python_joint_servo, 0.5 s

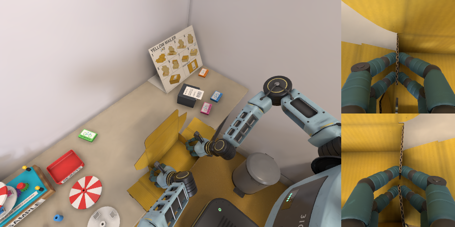R joints 90 35 -124 119 -154 67 19, 486 -106 823, 66 2 -75, 3 -100 0, 0, tips 19 -3 130, 19 10 131, -19 9 131, -19 -4 130. L joints 97 28 -127 113 -143 64 22, 513 108 831, 63 4 -77, 7 -100 0, 0, tips 19 5 130, 19 -8 130, -19 -8 131, -19 5 131. Torso joints 672. Base. Camera 331 249 1595, 38 -46 -80, -75 -66 3
right.servo_j([1.568, 0.605, -2.160, 2.079, -2.689, 1.167, 0.326])
right.gripper.move(0.000)
right.move_thumb(0.019, -0.003, 0.130)
right.move_index(0.019, 0.010, 0.131)
right.move_middle(-0.019, 0.009, 0.131)
right.move_ring(-0.019, -0.004, 0.130)
left.servo_j([1.695, 0.489, -2.225, 1.968, -2.491, 1.115, 0.388])
left.gripper.move(0.000)
left.move_thumb(0.019, 0.005, 0.130)
left.move_index(0.019, -0.008, 0.130)
left.move_middle(-0.019, -0.008, 0.131)
left.move_ring(-0.019, 0.005, 0.131)
torso.move(0.672)
base.move(0.000, 0.000, 0.000)

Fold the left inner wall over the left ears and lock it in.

right.servo_j([1.567, 0.560, -2.151, 1.980, -2.639, 1.140, 0.324])
right.move_thumb(0.019, 0.017, 0.118)
right.move_index(0.019, -0.022, 0.109)
right.move_middle(-0.019, -0.022, 0.110)
right.move_ring(-0.019, 0.026, 0.108)
left.servo_j([1.694, 0.474, -2.220, 1.855, -2.455, 1.014, 0.288])
left.move_thumb(0.019, -0.014, 0.119)
left.move_index(0.019, 0.022, 0.110)
left.move_middle(-0.019, 0.025, 0.109)
left.move_ring(-0.019, -0.026, 0.108)
